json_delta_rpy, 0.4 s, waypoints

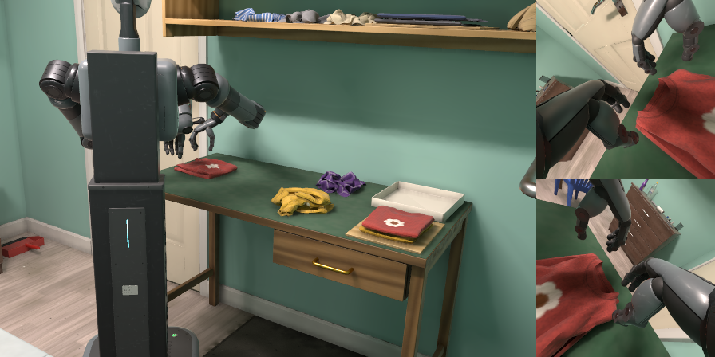R 620 -238 80, 1 0 -100, 20 98 0, 50, tips 17 14 123, 27 80 125, 6 80 124, -16 80 121. L 524 -131 79, 0 1 -100, -94 -33 0, 50, tips 16 -14 124, 27 -80 124, 6 -80 125, -16 -80 121. Base. Camera -1670 -206 637, 95 -13 -29, -13 -99 3

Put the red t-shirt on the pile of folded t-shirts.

{"right": {"position": {"x": 0.4, "y": 15.3, "z": -33.4}, "rotation": {"roll": 0.0, "pitch": 0.0, "yaw": -0.1}, "thumb": {"thumb_x": 0.1, "thumb_y": -0.3, "thumb_z": 0.0}, "index": {"index_x": -0.2, "index_y": 0.5, "index_z": 0.0}, "middle": {"middle_x": 0.0, "middle_y": -0.3, "middle_z": 0.0}, "ring": {"ring_x": 0.2, "ring_y": 0.2, "ring_z": 0.0}}, "left": {"position": {"x": 8.6, "y": -14.8, "z": -35.8}, "rotation": {"roll": 0.1, "pitch": -0.4, "yaw": 3.1}, "thumb": {"thumb_x": 0.1, "thumb_y": 0.2, "thumb_z": 0.0}, "index": {"index_x": 0.3, "index_y": -0.2, "index_z": 0.0}, "middle": {"middle_x": 0.0, "middle_y": -0.1, "middle_z": 0.0}, "ring": {"ring_x": -0.3, "ring_y": -0.2, "ring_z": 0.0}}}
